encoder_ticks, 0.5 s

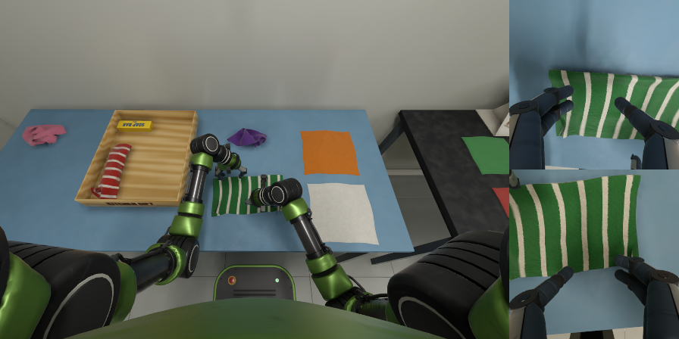R joints -25 -12 115 30 -77 108, 405 -34 75, 23 -5 -97, 3 -100 6, 58, tips 0 -38 146, 12 36 147, -12 37 147. L joints -7 9 92 39 -93 103, 525 98 75, 1 1 -100, 3 -100 -1, 57, tips 0 38 145, 12 -37 147, -12 -36 147. Torso joints 691. Base. Head 0 60. Camera 99 0 880, 49 0 -87, 0 -100 0
1764,1913,3351,2384,1168,3281,58,0,-38,146,12,36,147,-12,37,147,1967,2156,3093,2488,993,3221,57,0,38,145,12,-37,147,-12,-36,147,691,0,0,2048,2047,2734

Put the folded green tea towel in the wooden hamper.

1664,1962,3268,2347,1246,3353,58,0,-38,146,12,36,147,-12,37,147,1877,2198,2999,2474,1083,3264,58,0,38,145,12,-36,147,-12,-36,147,691,0,0,2048,2047,2733
